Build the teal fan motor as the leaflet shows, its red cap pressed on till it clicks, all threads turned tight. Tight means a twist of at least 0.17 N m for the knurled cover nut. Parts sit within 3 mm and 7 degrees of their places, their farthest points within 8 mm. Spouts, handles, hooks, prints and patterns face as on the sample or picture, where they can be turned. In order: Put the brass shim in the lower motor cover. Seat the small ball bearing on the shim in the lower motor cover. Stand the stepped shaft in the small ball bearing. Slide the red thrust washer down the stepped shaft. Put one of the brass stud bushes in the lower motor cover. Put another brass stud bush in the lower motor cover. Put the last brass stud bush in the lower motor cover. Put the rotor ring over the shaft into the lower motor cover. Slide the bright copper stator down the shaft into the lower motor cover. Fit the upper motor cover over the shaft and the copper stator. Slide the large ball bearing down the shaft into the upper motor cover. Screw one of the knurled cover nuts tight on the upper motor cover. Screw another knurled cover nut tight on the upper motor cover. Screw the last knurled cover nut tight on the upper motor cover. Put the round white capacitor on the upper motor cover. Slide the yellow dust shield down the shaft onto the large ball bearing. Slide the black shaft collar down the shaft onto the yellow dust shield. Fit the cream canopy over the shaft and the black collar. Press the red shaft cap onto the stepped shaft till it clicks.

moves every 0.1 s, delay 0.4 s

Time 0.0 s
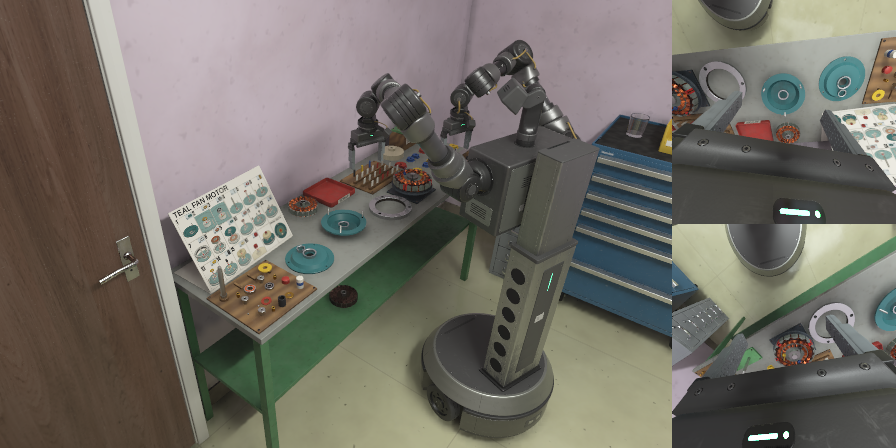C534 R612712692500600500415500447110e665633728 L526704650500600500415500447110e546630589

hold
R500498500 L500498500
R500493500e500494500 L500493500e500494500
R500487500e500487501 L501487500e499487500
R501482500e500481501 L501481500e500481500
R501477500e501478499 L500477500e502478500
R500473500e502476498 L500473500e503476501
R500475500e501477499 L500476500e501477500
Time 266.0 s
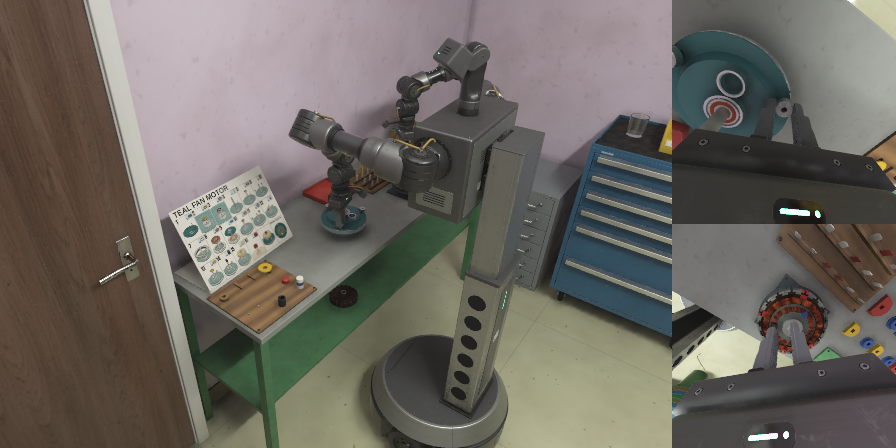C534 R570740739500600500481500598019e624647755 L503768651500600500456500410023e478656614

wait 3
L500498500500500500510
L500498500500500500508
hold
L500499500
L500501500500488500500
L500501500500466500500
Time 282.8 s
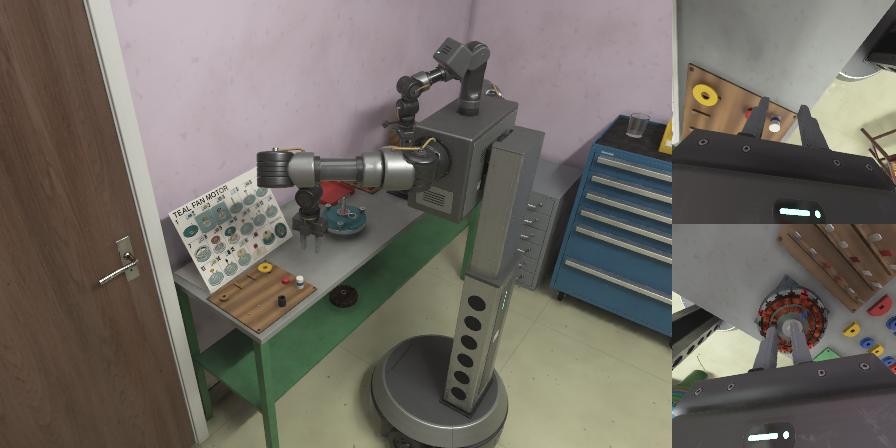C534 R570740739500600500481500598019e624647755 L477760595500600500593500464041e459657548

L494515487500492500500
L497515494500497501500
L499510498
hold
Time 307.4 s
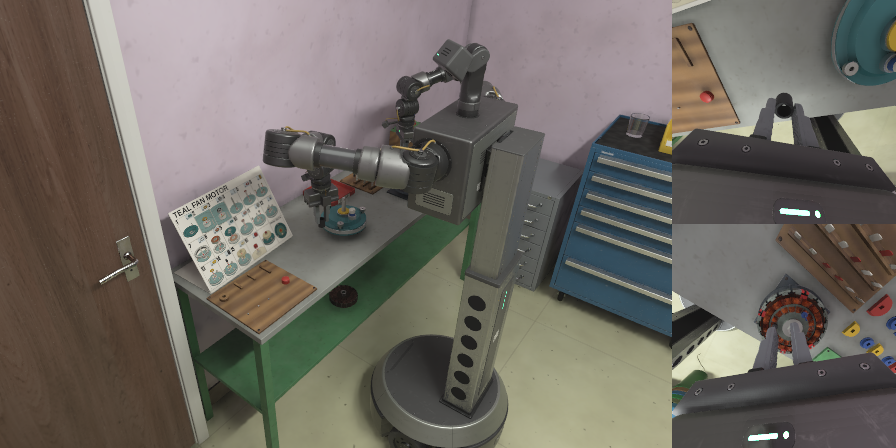C534 R570740739500600500481500598019e624648755 L488747627500600500588500547024e461654575

L522488548501501500500
L522489547501502500500
L519495540
L514502531
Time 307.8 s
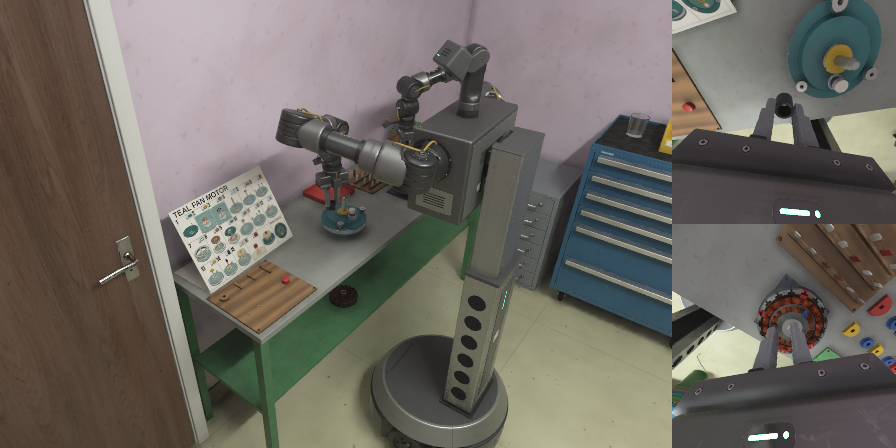C534 R570740739500600500481500598019e624648755 L497742648500600500589500545024e469649597

L508509518
L503513508
L500510502
hold
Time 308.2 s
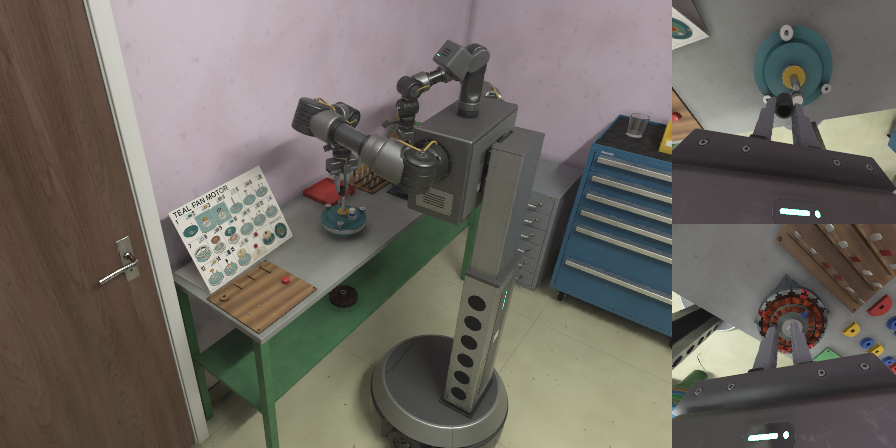C534 R571740739500600500481500598019e624648755 L506739668500600500590500544024e482647617

L500500499
hold
hold
L500504500
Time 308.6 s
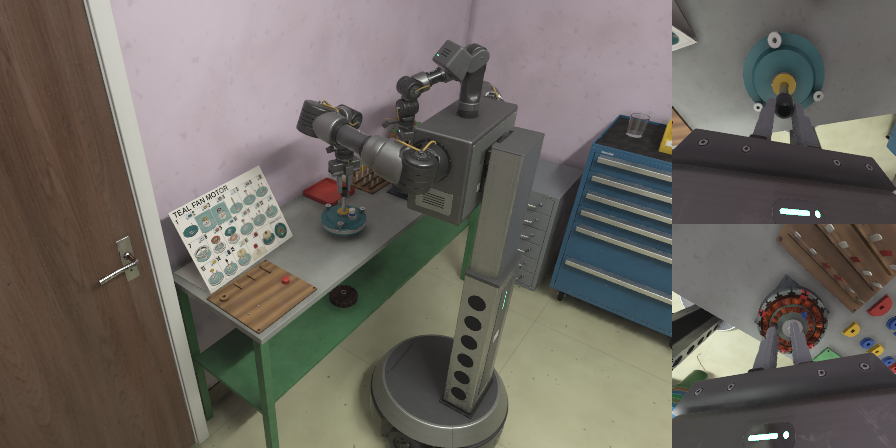C534 R570740739500600500481500598019e624648755 L507743670500600500590500544024e483650619

L500508499
L500511499
L500511500
L500514500
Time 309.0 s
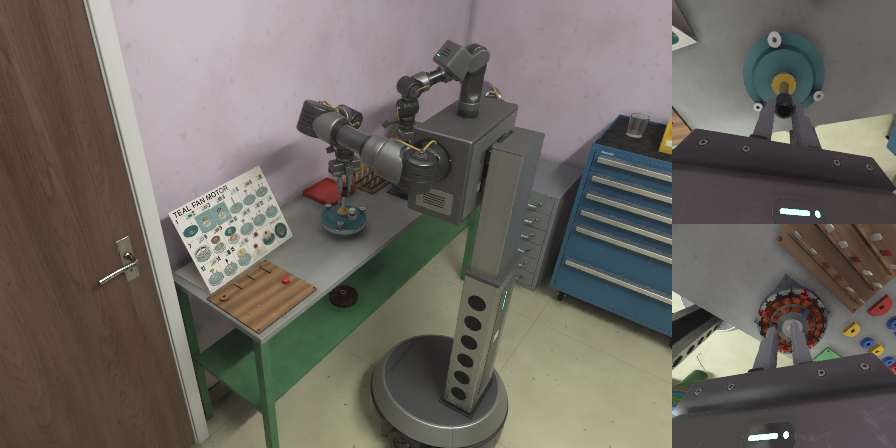C534 R570740739500600500481500598019e624648755 L507743670500600500590500544024e483650619

L500517500
L500521500
L500524500
L500521500
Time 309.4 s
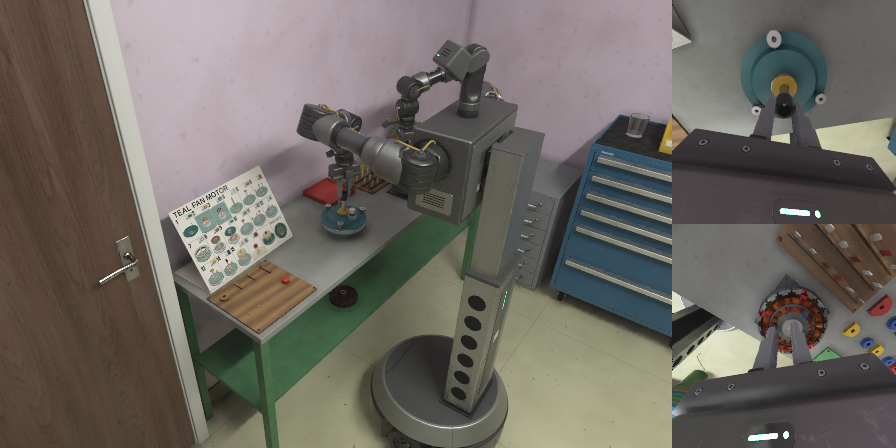C534 R570740739500600500481500598019e624648755 L507748670500600500590500544024e483653619

L501515500500500500500
hold
L500502499
hold
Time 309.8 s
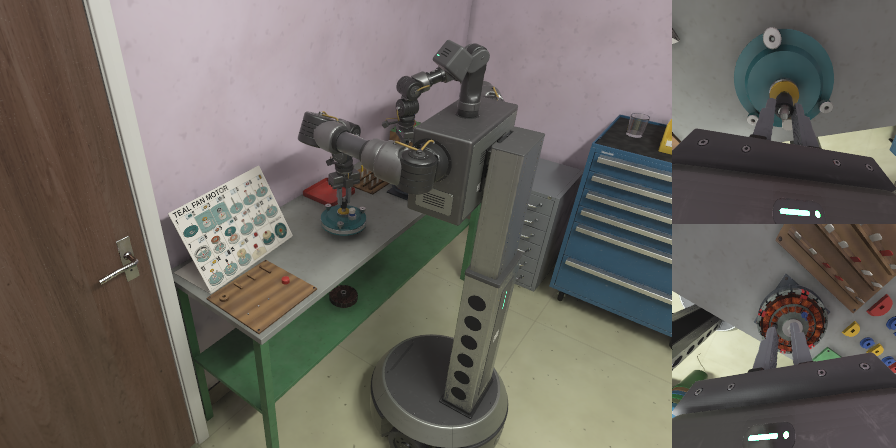C534 R570740739500600500481500598019e624648755 L507758670500600500590500544024e484661621

hold
L500500500500500500513
hold
hold
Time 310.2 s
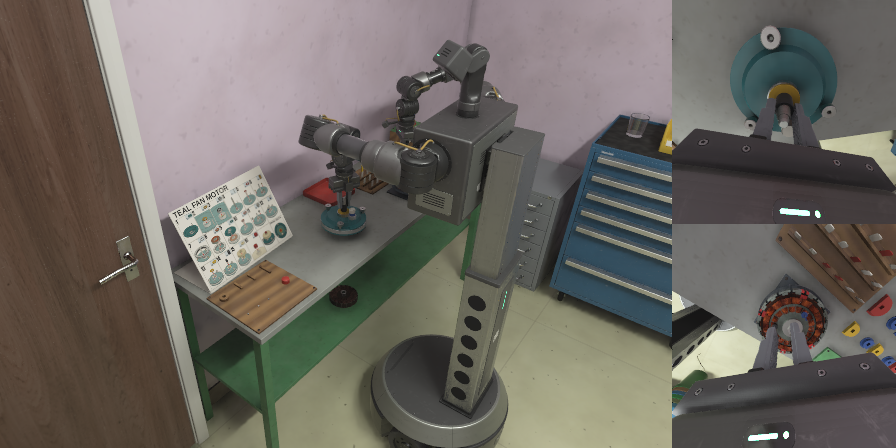C534 R570740739500600500481500598019e624648755 L507760670500600500590500544024e484663621

hold
hold
hold
hold
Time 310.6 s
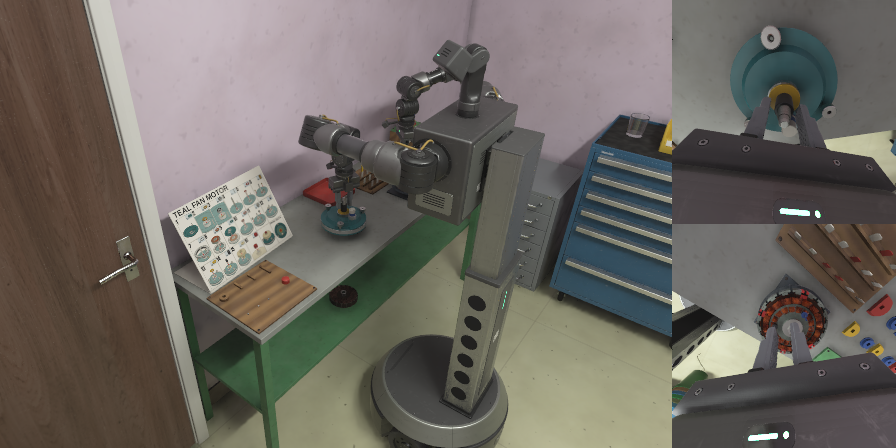C534 R570740739500600500481500598019e624648755 L507760670500600500590500544037e484663621

hold
L500494500
L500487500
L500476499
L500468499
L500464500e500472497
L500466500499500500515e501473497
L500473500e501479497
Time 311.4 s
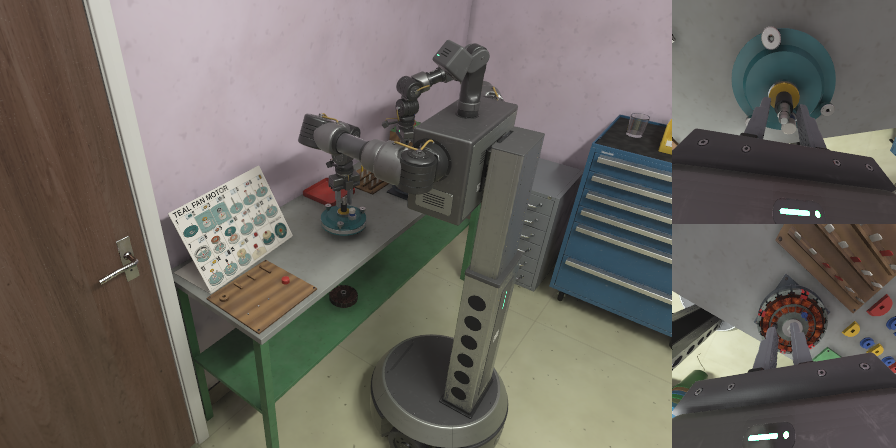C534 R570740739500600500481500598019e624648755 L507757670500600500590500544037e484661621

L500483500
L500492500
hold
hold
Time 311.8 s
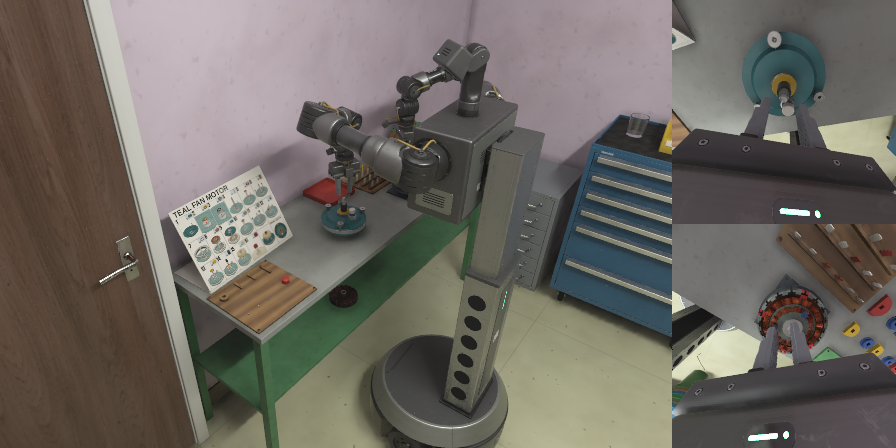C534 R570740739500600500481500598019e624648755 L507742670500600500590500544041e484648619

L500500500
hold
hold
B500500499
B500500494
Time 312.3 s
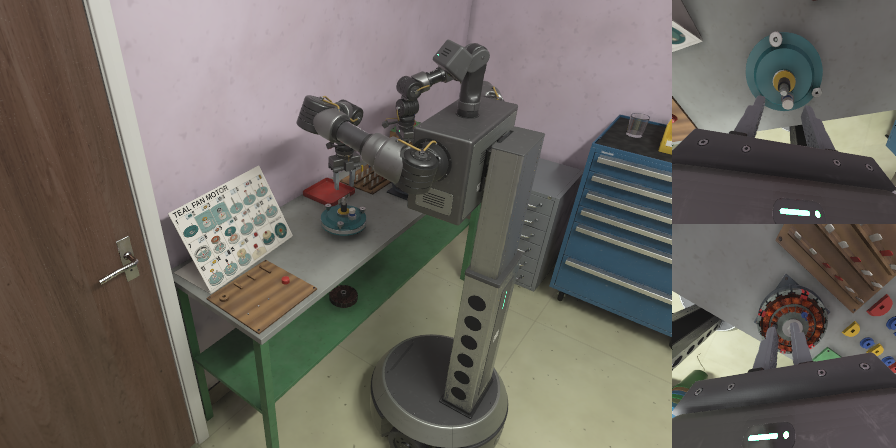C534 R570740739500600500481500598019e624648755 L507739670500600500590500544052e484647619

B499500487
B499500480
B499500474
R502500500 B499500468
B498500463
B498500457
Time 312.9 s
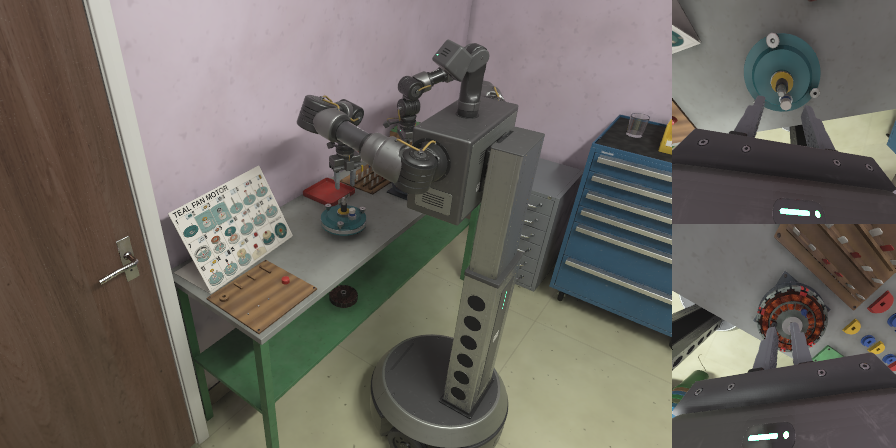C534 R573740740500600500483500599019e627648755 L508739672500600500591500542052e484647621

L501500500 B498500452
B498500446
B497500442
R501500500 L501499500 B497500437
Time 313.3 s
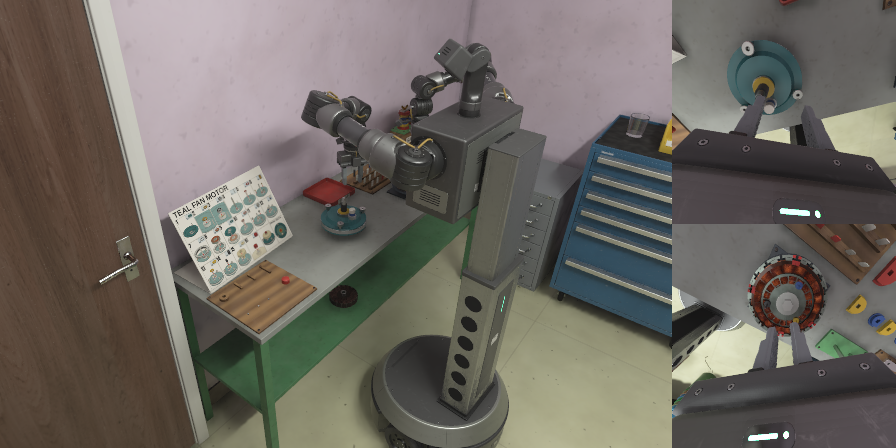C534 R589740742500600500494500600019e648648750 L517739682500600500595500532052e489647636

B497500433
B497500429
B497500426
R501499500 L500500500 B497500423
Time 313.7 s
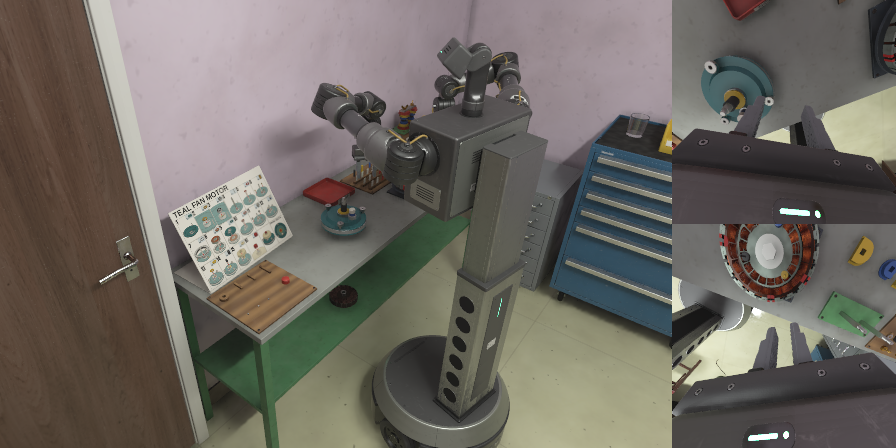C534 R615740742500600500511500599019e675648740 L534739695500600500599500515052e498647656

B497500421
B496500419
B496500417
B496500416
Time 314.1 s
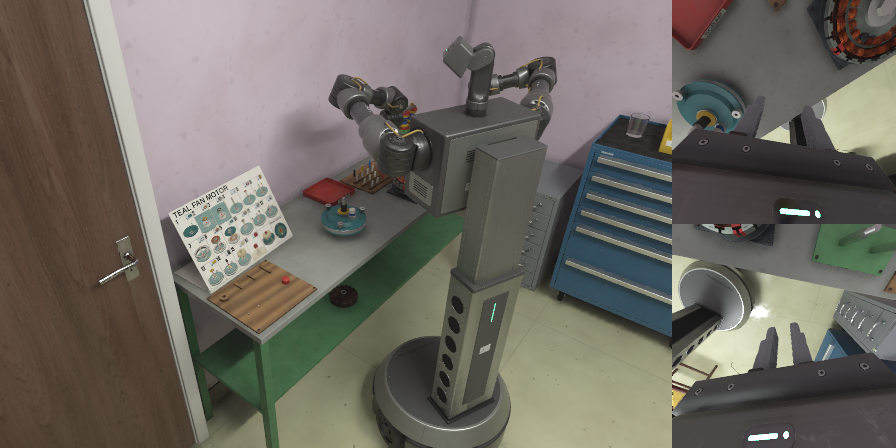C534 R643740737500600500530500595019e698648726 L554739707500600500600500496052e510647672

R500500499 B496500416
B496500416
B497500417
B497500419
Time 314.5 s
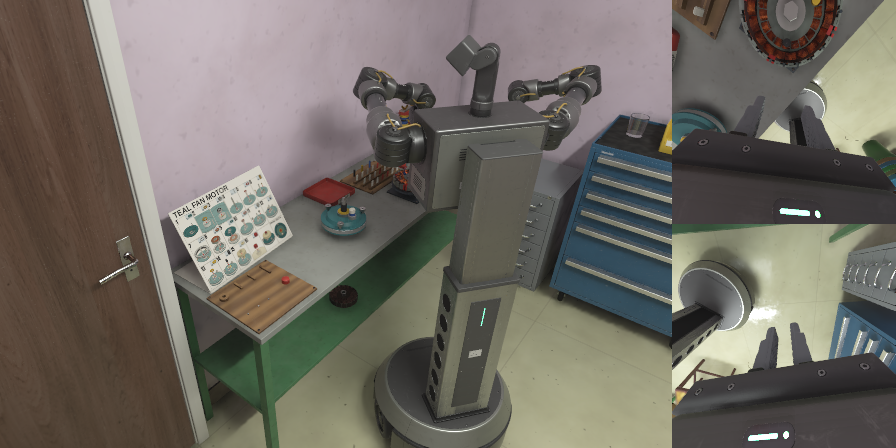C534 R682740720500600500555500583019e735648690 L588739716500600500595500469052e539647697

B496500419
B496500421
B496500423
B497500427
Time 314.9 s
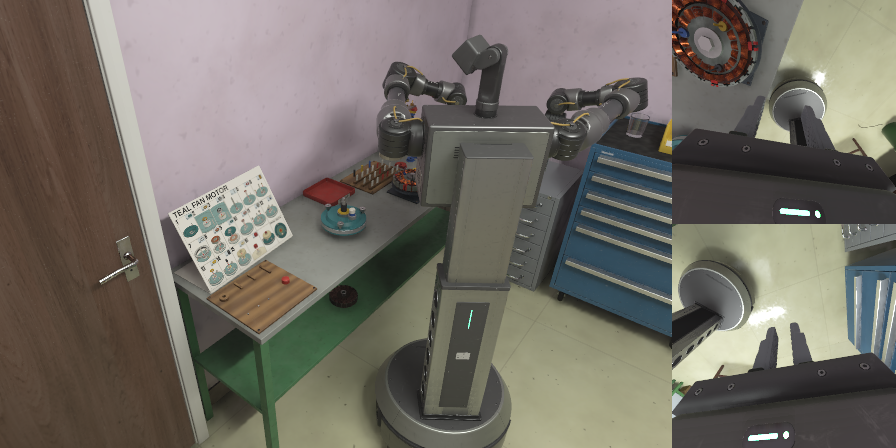C534 R708740700499600500572500569019e750648663 L615739716499600500586500448052e560647707

B497500431
B497500435
B497500440
B497500444
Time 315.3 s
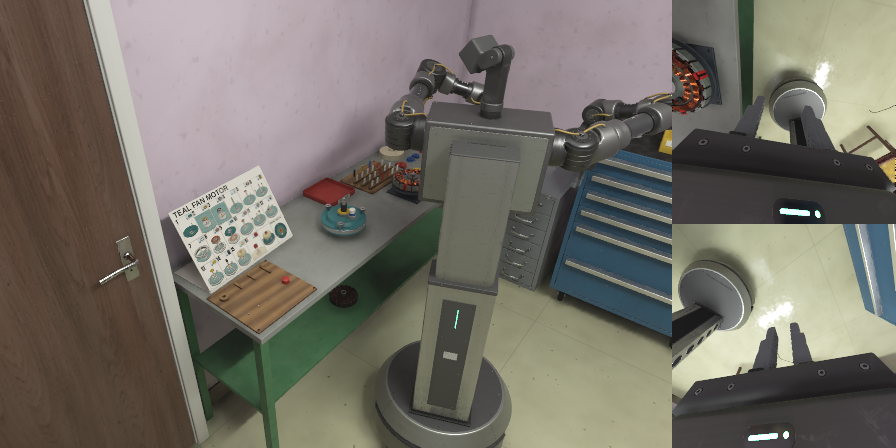C534 R730740671499600500587500550019e763648625 L644739709499600500571500429052e588647714

R499499500 B498500450
R499500501 B498500455
R499500502 L499500501 B498500460
B498500466
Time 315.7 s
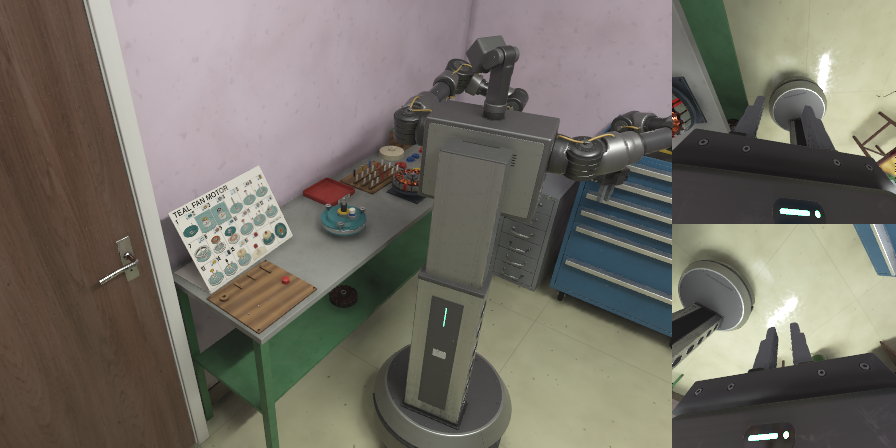C534 R743740644499600500595500531019e766648592 L667739699499600500555500416052e613647715

B499500473
B499500479
L499500501 B499500485
R499500502 B499500492
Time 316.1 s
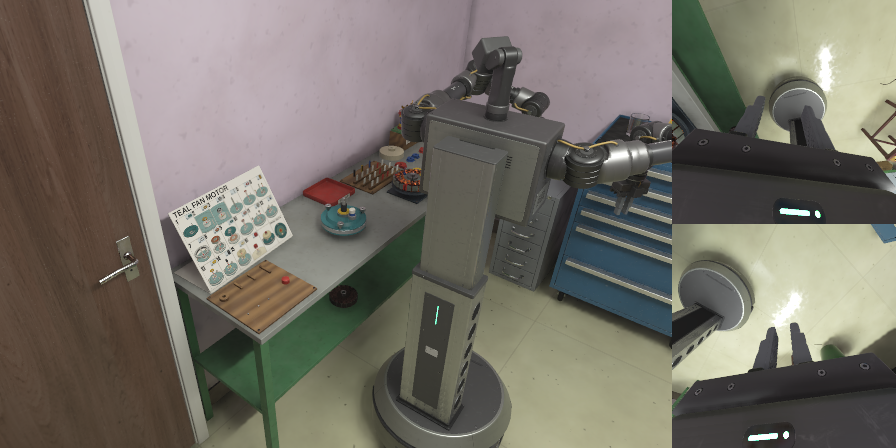C534 R749740622500600500599500516019e763648566 L682739688499600500541500409052e632647711

L499500501 B502500498
B511500500
B524500500
R503501502 L502502502499500500500 B536500501
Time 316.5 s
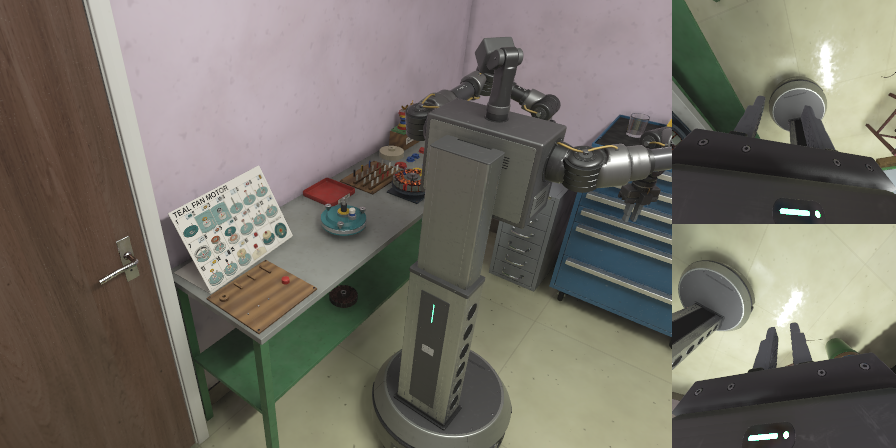C534 R750740613500600500599500510019e762648558 L687739683499600500536500407052e638647710

B546500502
B554500502
B559500502
B560500501
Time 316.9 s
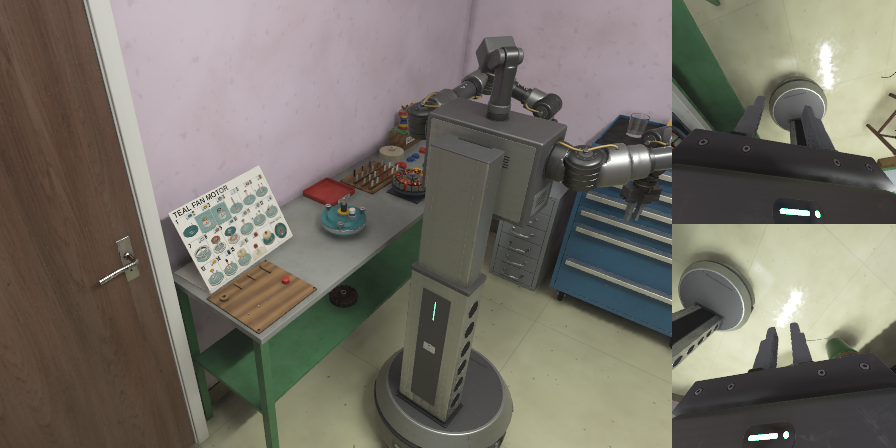C534 R753739616500600501600500510019e765648562 L690738685500600501536501407052e642647714

B557500501
B550500501
B542500500
L498498498 B531500500
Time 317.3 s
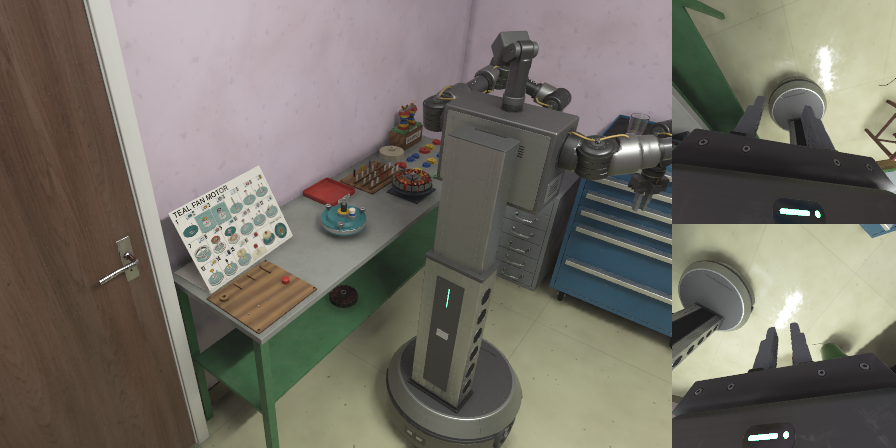C534 R769740634500600500600500510019e780648579 L706739703500600500536500407052e656647731

B517500500
hold
hold
hold
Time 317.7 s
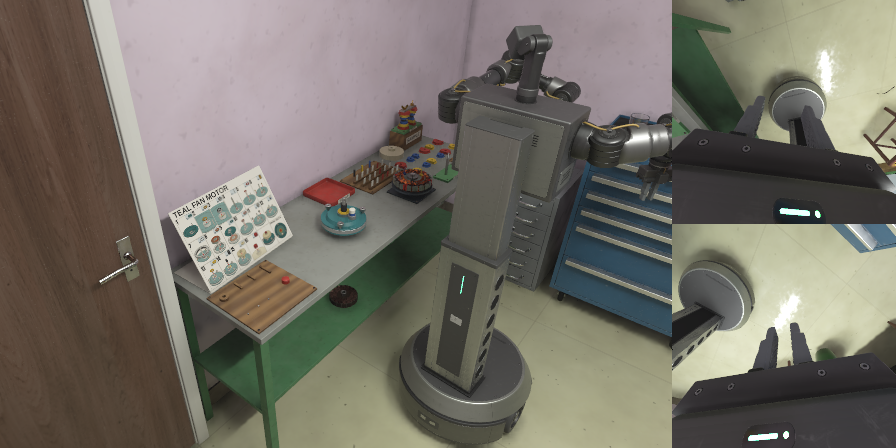C534 R784740652499600500599501510019e795648596 L721739721500600499536500407052e671647748

hold
hold
hold
hold
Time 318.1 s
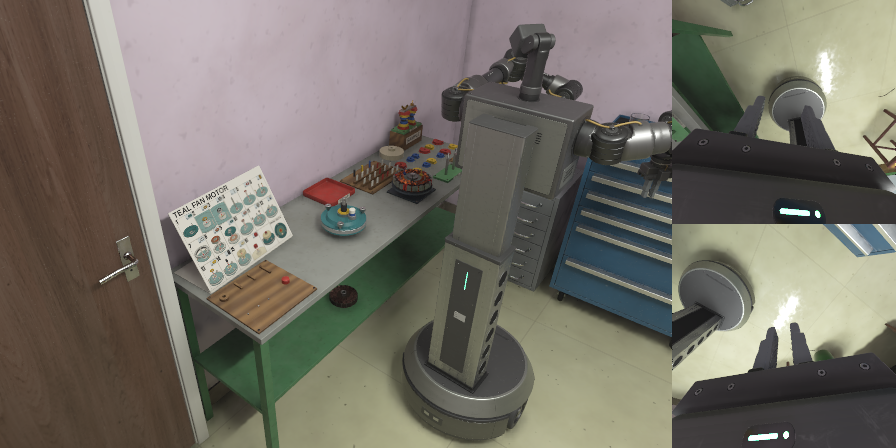C534 R786740655500600500599500510019e798648600 L723739724500600500536500407052e673647752

hold
hold
hold
L500493501
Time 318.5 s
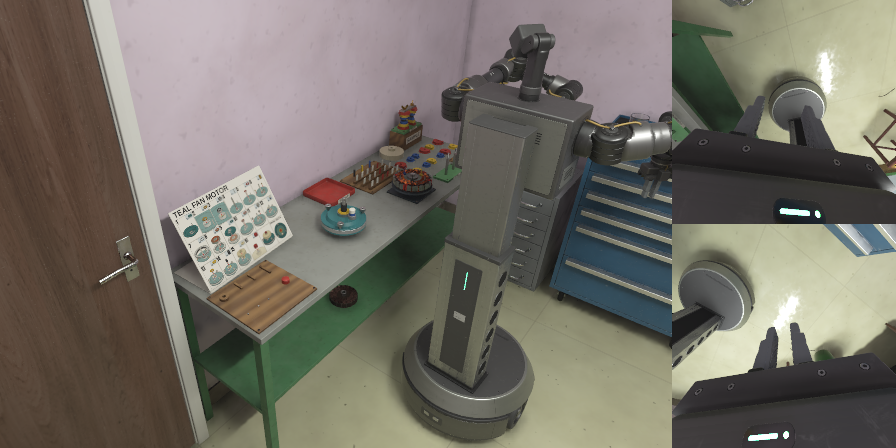C534 R787740655499600500599501510019e798648599 L724739724500600500536500407052e674647751

L499484501e497482498
L494474504500499500500e492471499
L488469508500497500500e485472505
L481476514500490500500e479482514
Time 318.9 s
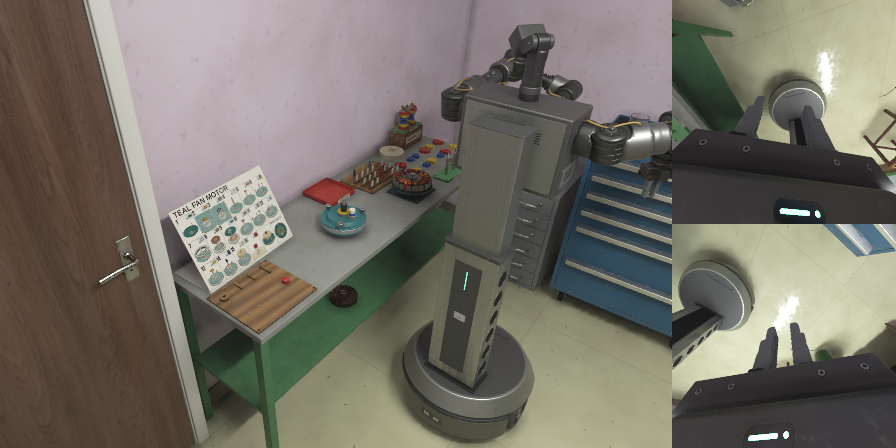C534 R786740654500600500599500510019e798648599 L723738724500600500536500407052e674647751

L475487520500483500500e474490520
L468496526500479500500e469489521
L463500528500478500500e465490522
L460501529500477500500
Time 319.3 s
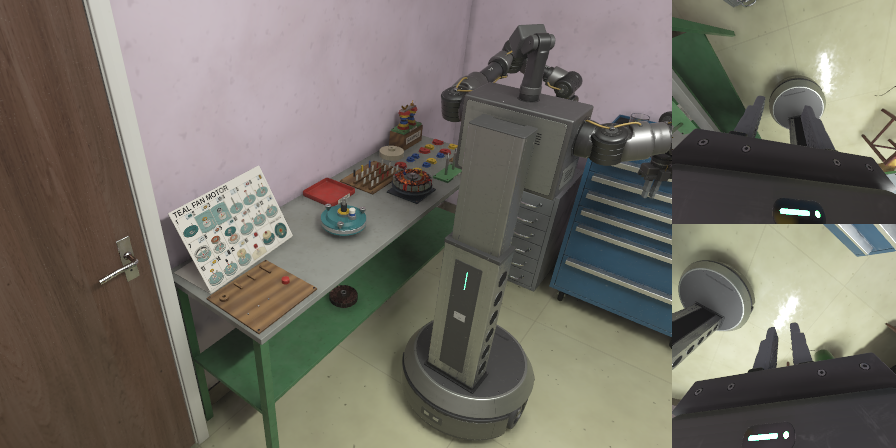C534 R787740654500600500599500510019e798648599 L721729725500600500538500407052e670637752

L460501528500478501500
L460502530500478501500
L461502530500478500500
L461502530500477500500
